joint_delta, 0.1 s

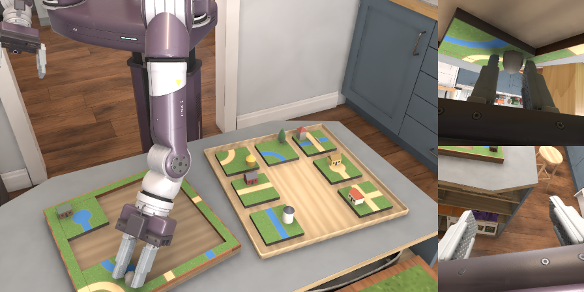R joints 55 16 58 131 -78 -63 122, 289 -177 210, 70 51 -50, 71 -56 43, 94. L joints 20 67 25 63 -48 -25 26, 637 323 48, 70 -8 -71, 11 99 0, 32. Torso joints 836. Base. Camera 993 633 688, -74 -28 -61, -35 94 0

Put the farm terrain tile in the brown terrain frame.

L501498502501502499498507 B500500500
